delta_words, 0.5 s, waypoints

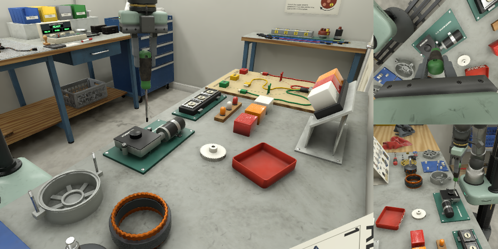R -110 170 650, -4 100 -3, 92 5 39, 31. Base. Camera 415, 0 48 88, 100 0 0

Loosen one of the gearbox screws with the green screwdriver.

R right 1 down 8 near 11 cw 59 tipright 3 close 9 B500500500
